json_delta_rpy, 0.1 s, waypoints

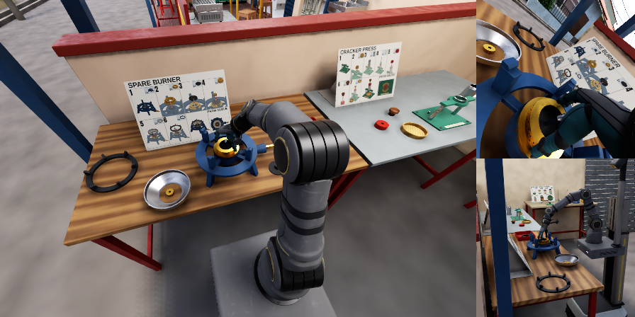R 515 48 931, 0 0 -100, 76 65 0, 77, tips 13 -4 105, 18 86 105, 4 85 106. Base. Camera 14 138 1456, 61 -17 -77, -27 -96 0

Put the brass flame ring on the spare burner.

{"arm": {"position": {"x": 0.2, "y": 0.2, "z": -5.5}, "rotation": {"roll": 0.2, "pitch": -0.3, "yaw": -0.2}, "grip": 0.78, "thumb": {"thumb_x": 3.4, "thumb_y": 46.1, "thumb_z": -4.5}, "index": {"index_x": -1.0, "index_y": -28.0, "index_z": 2.0}, "middle": {"middle_x": -0.6, "middle_y": -17.5, "middle_z": -0.2}}, "base": {"forward": -0.1, "left": 0.1, "turn_left": 0.0}}
